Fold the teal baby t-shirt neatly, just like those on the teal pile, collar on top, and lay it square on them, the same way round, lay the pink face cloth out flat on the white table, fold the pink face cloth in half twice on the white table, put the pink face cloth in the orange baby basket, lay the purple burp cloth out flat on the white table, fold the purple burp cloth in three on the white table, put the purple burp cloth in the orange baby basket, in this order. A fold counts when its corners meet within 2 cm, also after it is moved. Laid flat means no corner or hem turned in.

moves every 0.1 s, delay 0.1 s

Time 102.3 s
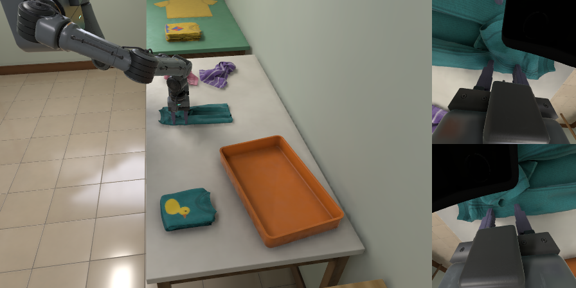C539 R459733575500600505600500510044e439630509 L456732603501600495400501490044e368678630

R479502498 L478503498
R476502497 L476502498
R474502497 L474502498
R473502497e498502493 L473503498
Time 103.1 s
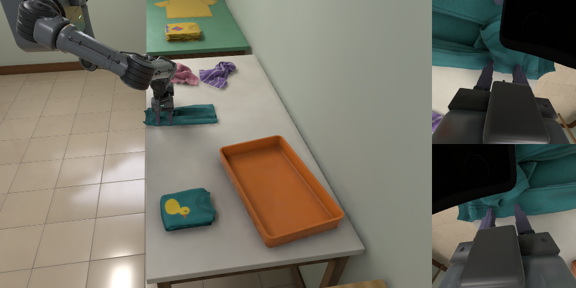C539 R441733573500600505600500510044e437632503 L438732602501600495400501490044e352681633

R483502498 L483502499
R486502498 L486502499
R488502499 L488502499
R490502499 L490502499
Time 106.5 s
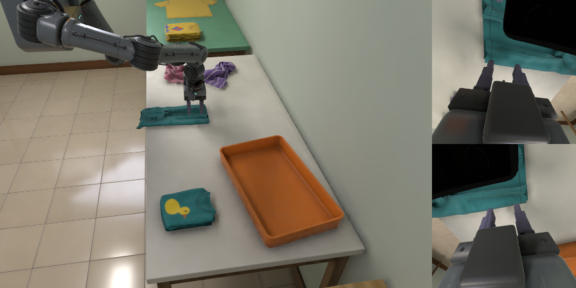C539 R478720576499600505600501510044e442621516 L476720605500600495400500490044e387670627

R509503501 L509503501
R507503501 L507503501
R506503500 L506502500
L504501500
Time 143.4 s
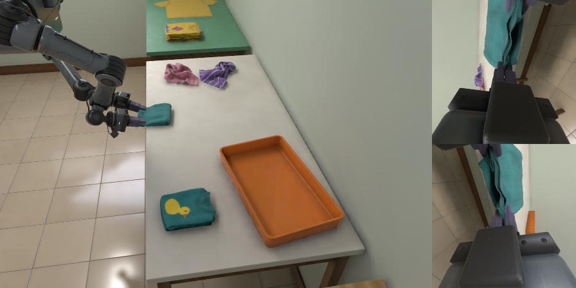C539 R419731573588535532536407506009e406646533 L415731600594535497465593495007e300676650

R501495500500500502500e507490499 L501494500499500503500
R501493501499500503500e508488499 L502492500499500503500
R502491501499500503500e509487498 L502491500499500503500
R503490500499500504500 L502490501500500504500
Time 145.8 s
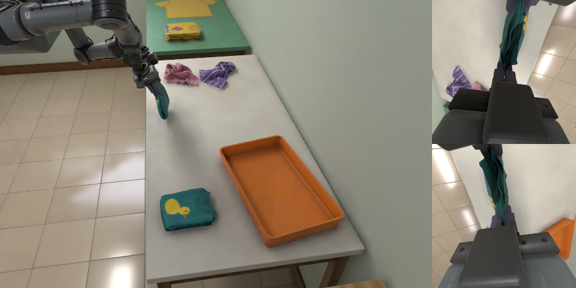C539 R438695577533592523592463514009e423583504 L434696603538592489408536486007e344679646

R504496501499500505500e500503496 L503495501499500505500
R502497500499500504500 L502497500499500504500
R502497500499500504500 L502497501499500504500
R502497501499500504500 L502497501500500504500
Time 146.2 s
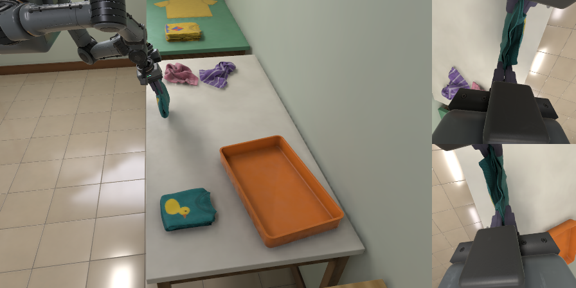C539 R440694577526594522594471515009e423584502 L436693603531594487406529485007e349678644

R502497501 L502498500500500502500
hold
hold
hold
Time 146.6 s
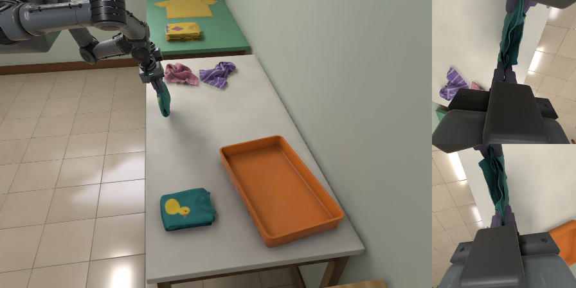C539 R441692577522595521595474515009e423583502 L436693604528595487405526485007e351677644

hold
hold
hold
L500499500
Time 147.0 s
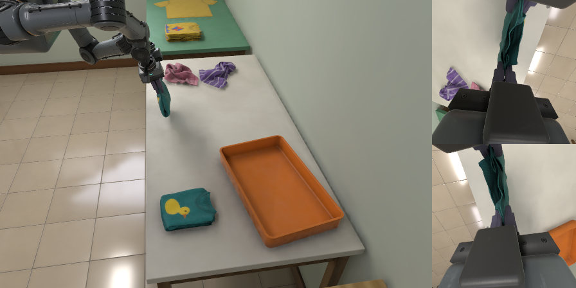C539 R440692577523595521595474515009e423583502 L436693604528595487405526485007e351677644

R500496500e500496499 L500496500e503495502
R500490500e500490499 L500490500e502489502
R500484500e500484499 L500484500e500484500
R500479500e500479499 L500479500e501480500
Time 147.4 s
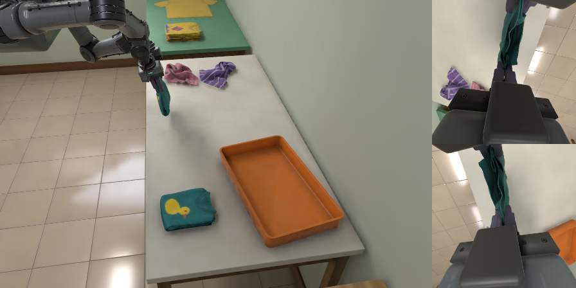C539 R440689577523595521595474515009e423579502 L436689604528595487405526485007e351673644

R500475500e499476499 L500475500e503478501
R500474500e499476498 L501474500e503478502
R500478500e500478499 L500477500e502479501
R500480500e500479500 L499480500e500480500
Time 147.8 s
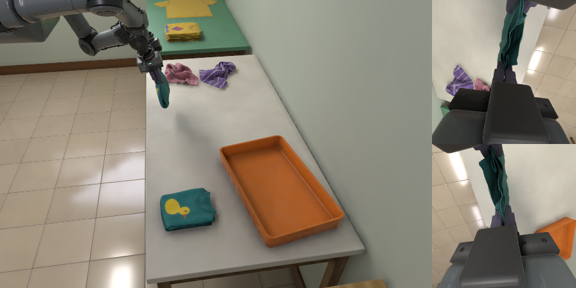C539 R440680577523595521595474515009e423571501 L436680604528595487405526485007e352666645

R500482500e500481500 L499482500e499481499
R500481500e500481499 L500481500e500481499
R500482500e500481500 L500482500e500481499
R500481500e500480500 L500481500e500480500
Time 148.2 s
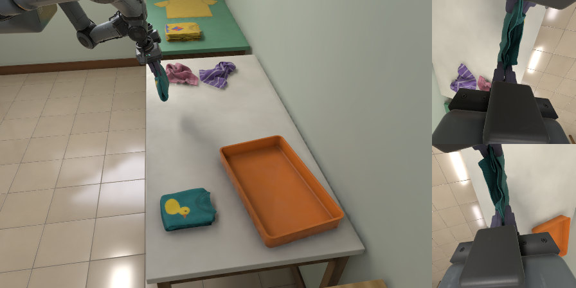C539 R440671577523595521595474515009e423562501 L436671603528595487405526485007e352657645

R500480500e500480499 L500481500e500480500
R500480500e500480499 L500480500e500480500
R499481500e500480500 L500480500e500480500
R499481500e500480500 L500480500e500480500
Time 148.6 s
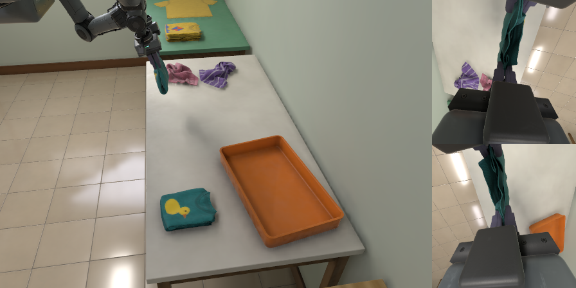C539 R441662577523595521595474515009e423553501 L436662603528595487405526485007e352648645

R500481500e500480499 L500481500e500480499
R500480500e500480499 L500481500e500480499
R500483500e500481500 L500483500e498481499
R500488500e501485501 L500488500e497483497
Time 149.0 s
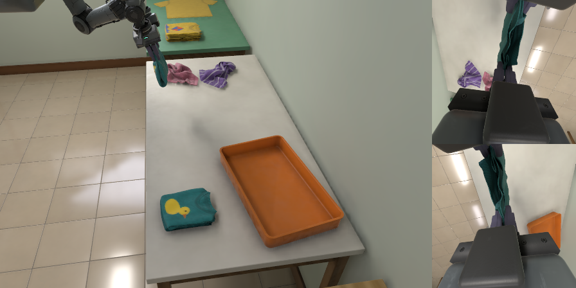C539 R440653577523595521595474515009e423544501 L436653603528595487405526485007e352639645

R500495500e501492500 L500494500e498491498
hold
hold
R500498500 L500499500
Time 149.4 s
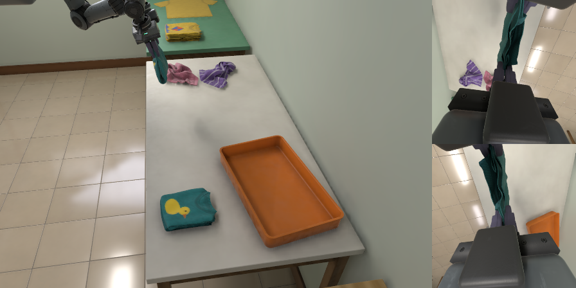C539 R440651577522595521595474515009e423541502 L436650604528595487405526485007e351635644

hold
hold
hold
B503496500
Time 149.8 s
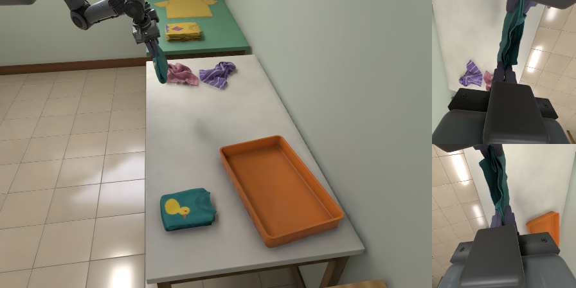C539 R440650577523595521595474515009e423541502 L436650604528595487405526485007e351635644

B507489500
B511482500
B515476499
B519471499
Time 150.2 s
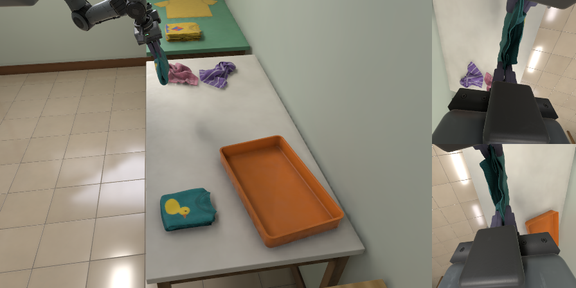C539 R443650573523595521595474515009e426540498 L439650600528595487405526485007e354635640

B523465499
B526460499
B529455499
B532451499
